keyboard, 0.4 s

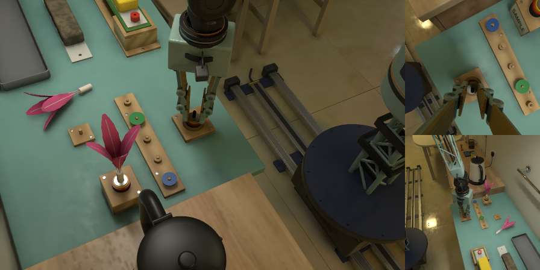R 43 773 621, 0 100 0, -99 0 13, 26. Base. Camera 829, 6 81 58, 100 -8 0

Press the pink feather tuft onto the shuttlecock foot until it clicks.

> r1 z10
